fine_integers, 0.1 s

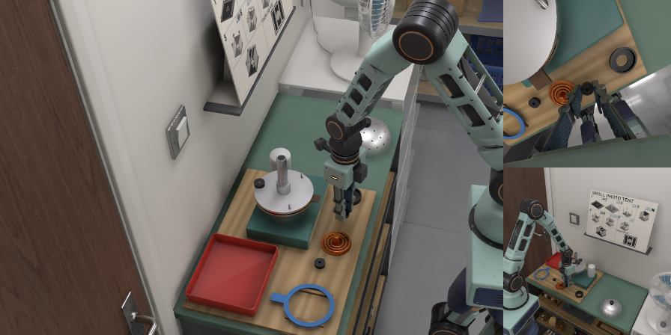R 380 -120 920, 0 0 -100, -38 -92 0, 24. Base. Camera 257 1007 2188, 21 -68 -70, -97 -22 -8
37993,-12002,91958,-30790,6144,-3,2401,0,0,0

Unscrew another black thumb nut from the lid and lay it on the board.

38671,-13220,90158,-29155,11652,-9,28,0,0,0
